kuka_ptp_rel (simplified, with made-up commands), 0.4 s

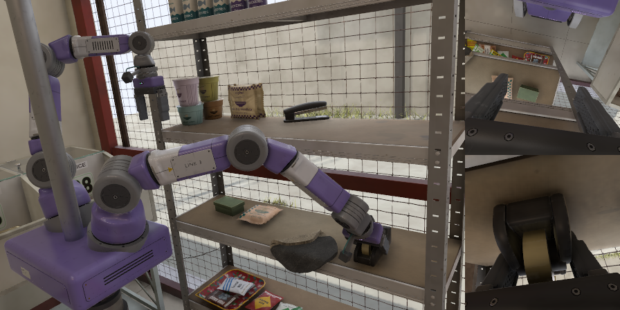R joints 47 57 -14 62 66 36 -106, 507 -619 774, 67 0 -74, 0 100 0, 62. L joints -45 11 2 96 -14 87 50, 297 -11 1178, 0 0 -100, 0 100 0, 94. Torso joints 188. Camera -467 -963 1345, 74 62 -26, 62 -78 -11

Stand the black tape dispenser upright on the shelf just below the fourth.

R: PTP_REL {A1 0.05, A2 0.00, A3 0.02, A4 -0.02, A5 -0.02, A6 0.04, A7 0.01}
R: GRIP(88.3)
L: PTP_REL {A1 -0.05, A2 0.02, A3 0.03, A4 -0.02, A5 0.00, A6 0.03, A7 0.06}
